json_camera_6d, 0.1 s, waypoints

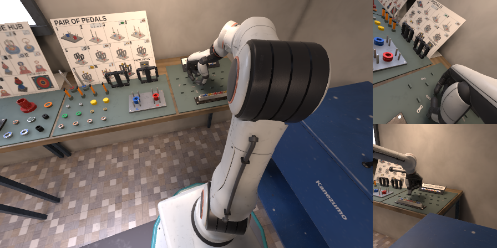R 46 -212 792, -5 63 78, -62 -63 47, 3, tips 24 49 154, 25 85 157, 9 61 106, -14 57 94, -30 55 84. Base. Camera 510, -1 -62 -78
{"arm": {"position": [0.046, -0.212, 0.792], "rotation": [-0.779, 0.461, -0.424, -0.625, -0.627, 0.466], "gripper": 0.003, "thumb": [0.024, 0.049, 0.154], "index": [0.025, 0.085, 0.157], "middle": [0.009, 0.061, 0.106], "ring": [-0.014, 0.057, 0.094], "little": [-0.030, 0.055, 0.084]}, "base": [0.000, 0.000, 0.000]}

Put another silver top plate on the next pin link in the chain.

{"arm": {"position": [0.039, -0.206, 0.795], "rotation": [-0.779, 0.461, -0.424, -0.625, -0.627, 0.465], "gripper": 0.002, "thumb": [0.024, 0.049, 0.154], "index": [0.025, 0.085, 0.157], "middle": [0.009, 0.061, 0.106], "ring": [-0.014, 0.058, 0.093], "little": [-0.030, 0.055, 0.084]}, "base": [0.000, 0.000, 0.000]}
